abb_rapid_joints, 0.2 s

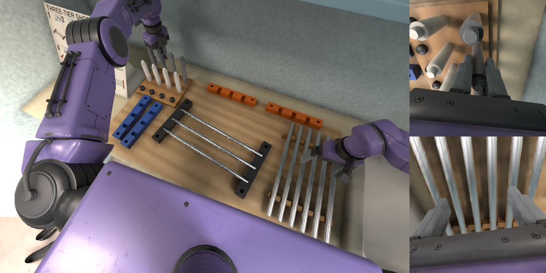R joints 136 68 28 126 70 79 -154, 399 -300 84, 0 0 -100, 0 100 0, 94. L joints 108 20 3 35 16 -86 -100, 654 430 129, 0 0 -100, 94 -34 0, 21. Torso joints 740. Base. Head 20 64. Camera 109 21 635, 41 15 -90, 34 -94 0
T_ROB_R: MoveAbsJ [136.3,68.2,27.8,125.8,70.5,78.5,-153.9], vmax, fine, tool0;
T_ROB_R: g_MoveTo 94.0;
T_ROB_L: MoveAbsJ [108.2,19.5,3.0,35.5,15.6,-85.6,-100.0], vmax, fine, tool0;
T_ROB_L: g_MoveTo 21.0;
Set_torso [740.3];
Set_base [0.0,0.0,0.0];
Set_head [20.0,63.9];

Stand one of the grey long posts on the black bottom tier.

T_ROB_L: MoveAbsJ [108.4,19.5,3.0,35.4,15.7,-86.0,-99.8], vmax, fine, tool0;
T_ROB_L: g_MoveTo 0.0;
Set_base [0.1,0.0,0.0];
